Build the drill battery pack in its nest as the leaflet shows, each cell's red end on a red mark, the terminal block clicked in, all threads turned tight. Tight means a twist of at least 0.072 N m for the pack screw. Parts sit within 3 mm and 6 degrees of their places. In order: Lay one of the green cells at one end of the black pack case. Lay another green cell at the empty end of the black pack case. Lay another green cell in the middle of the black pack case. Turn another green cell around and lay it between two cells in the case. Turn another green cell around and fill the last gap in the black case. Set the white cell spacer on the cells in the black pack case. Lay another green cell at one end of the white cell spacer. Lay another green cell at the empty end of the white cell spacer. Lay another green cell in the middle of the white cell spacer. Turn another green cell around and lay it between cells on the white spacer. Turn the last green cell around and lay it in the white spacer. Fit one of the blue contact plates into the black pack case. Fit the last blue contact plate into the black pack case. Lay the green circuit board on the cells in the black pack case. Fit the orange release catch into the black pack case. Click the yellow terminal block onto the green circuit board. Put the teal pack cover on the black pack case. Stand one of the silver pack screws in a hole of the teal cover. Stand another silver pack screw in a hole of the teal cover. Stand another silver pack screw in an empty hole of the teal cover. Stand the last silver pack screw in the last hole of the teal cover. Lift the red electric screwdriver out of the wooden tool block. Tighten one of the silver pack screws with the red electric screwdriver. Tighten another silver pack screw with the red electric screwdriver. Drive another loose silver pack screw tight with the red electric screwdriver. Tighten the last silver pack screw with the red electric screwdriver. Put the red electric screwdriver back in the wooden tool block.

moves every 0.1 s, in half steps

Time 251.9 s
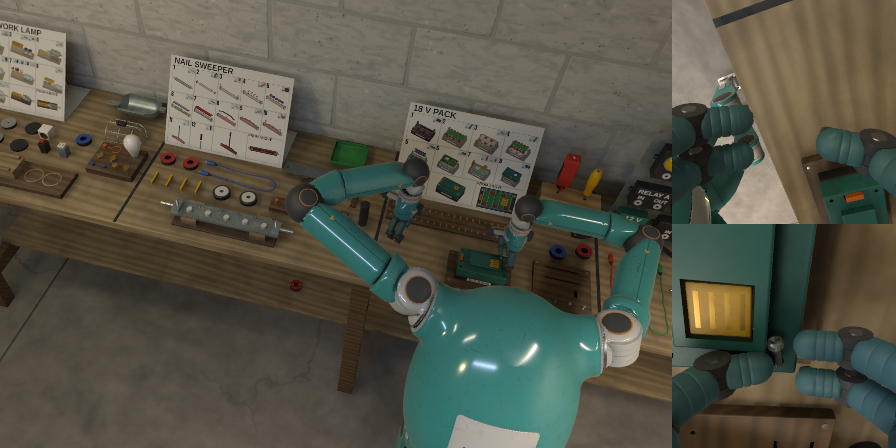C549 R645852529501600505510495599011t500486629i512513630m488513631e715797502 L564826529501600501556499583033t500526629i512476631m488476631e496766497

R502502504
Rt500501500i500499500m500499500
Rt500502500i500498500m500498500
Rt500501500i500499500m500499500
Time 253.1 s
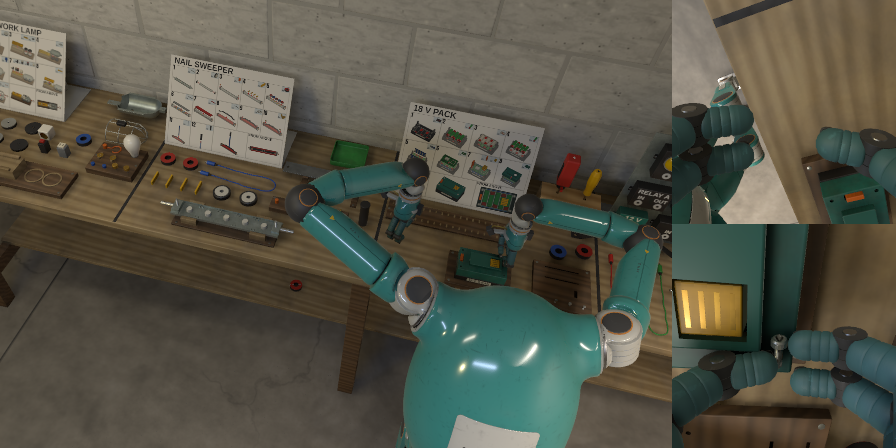C549 R645852530501600505510495599006t500488629i512511630m488511630e715797502 L564826529501600501556499583033t500526629i512476631m488476631e496766497

Rt500501500
hold
hold
Ri500499500m500499500
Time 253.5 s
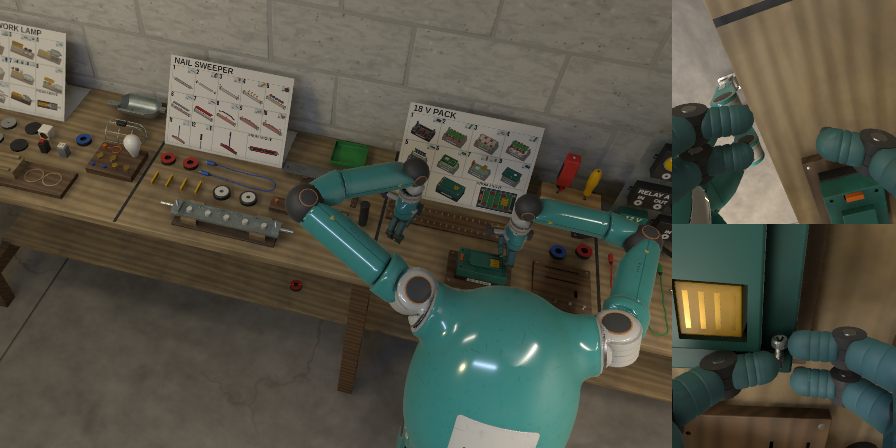C549 R645852530501600505510495599005t500489629i512510630m488510630e715797502 L564826529501600501556499583033t500526629i512476631m488476631e496766497

hold
R499500501500498500500
R497500503500496500500
R497500503500494500500
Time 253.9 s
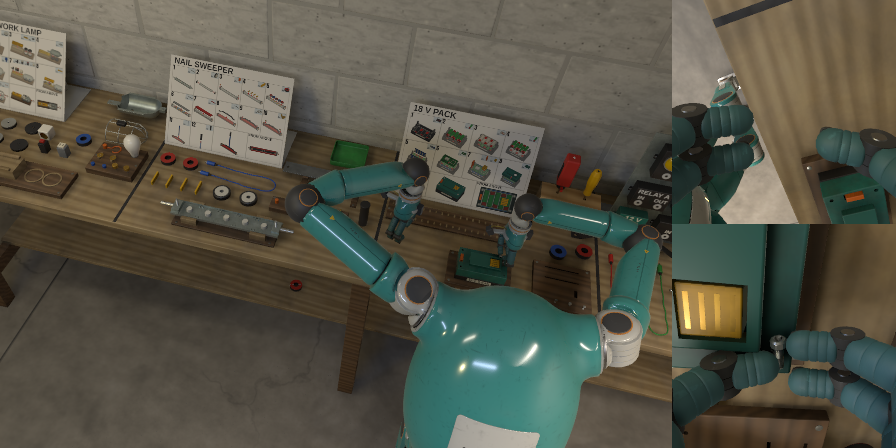C549 R645852530501600505508495600004t500489629i512510630m488510630e714797502 L564826529501600501556499583033t500526629i512476631m488476631e496766497

R497500503500494500500
R497500503500494500500t500501500
R497500503500494500500t500501501
R497500503500496500500
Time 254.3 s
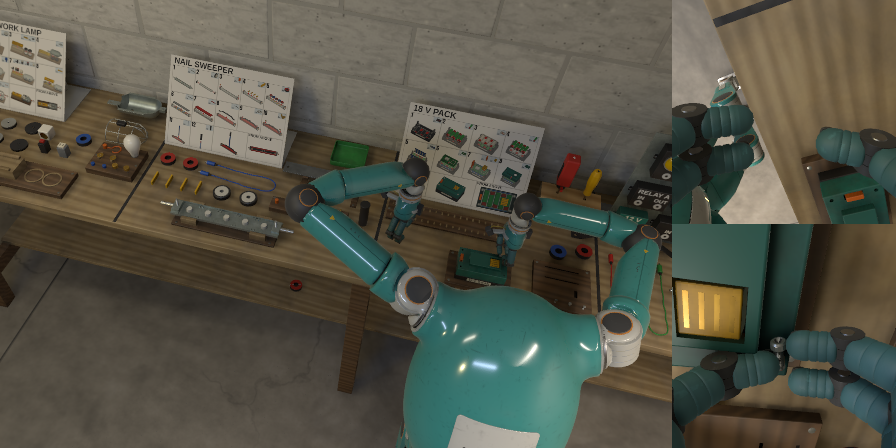C549 R644852531500600505503495600004t500489629i512510630m488510630e714797503 L564826529501600501556499583033t500526629i512476631m488476631e496766497

R499500501500496500500
hold
hold
hold
Rt500505499i500496500m500496500
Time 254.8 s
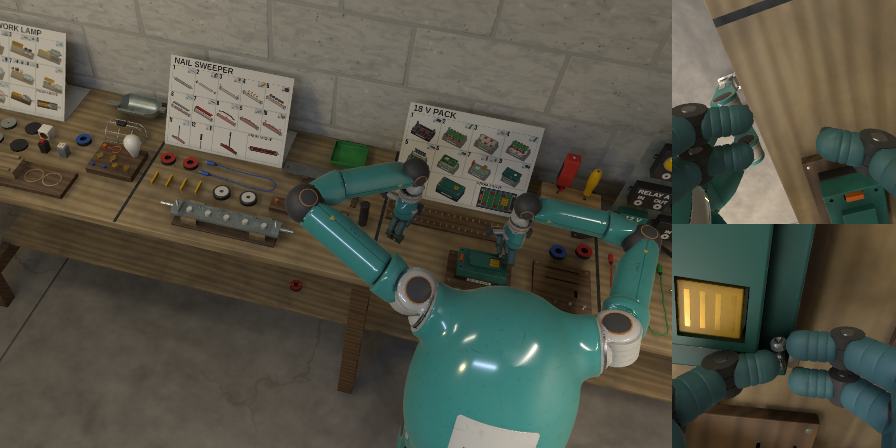C549 R644852531500600505502495600003t500489630i512510630m488510630e714797503 L564826529501600501556499583033t500526629i512476631m488476631e496766497

Ri500495500m500495500
hold
Rt500500499i500500499m500500499
Rt500501498i500499498m500501499
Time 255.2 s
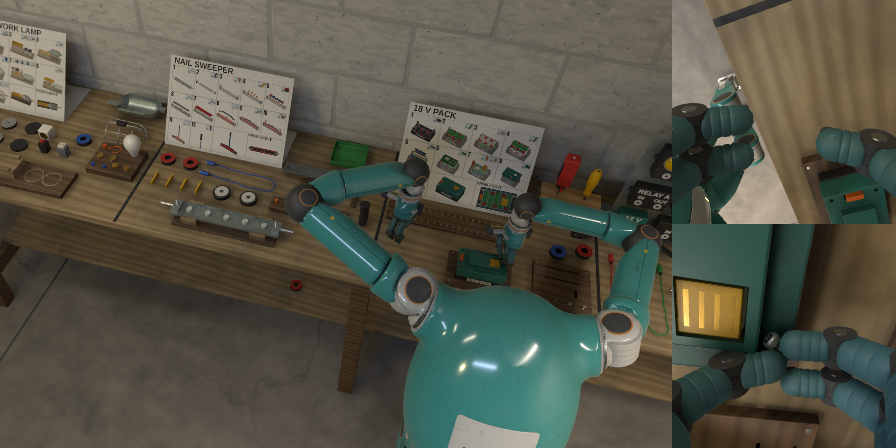C549 R644852531500600505502495600000t500493629i512506630m488505630e714797503 L564826529501600501556499583033t500526629i512476631m488476631e496766497

Rt500502499i500499499m500500499
Rm500499500
hold
Rt500499500i500501500m500501500
